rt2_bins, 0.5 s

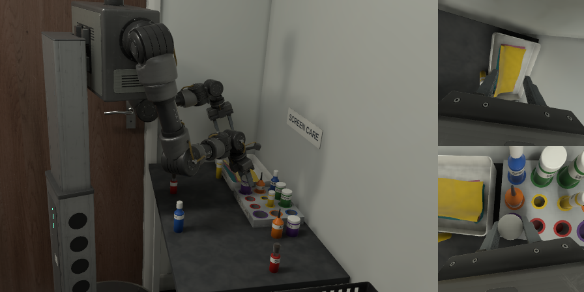R 548 -144 81, 42 -1 -91, -2 -100 1, 45. L 621 154 199, 33 -10 -94, 89 -29 35, 55. Base. Camera -414 -1382 797, 51 78 -34, 85 -52 7

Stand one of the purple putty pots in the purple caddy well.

0 127 128 120 128 128 128 163 128 128 128 128 128 128 127 128 128 128
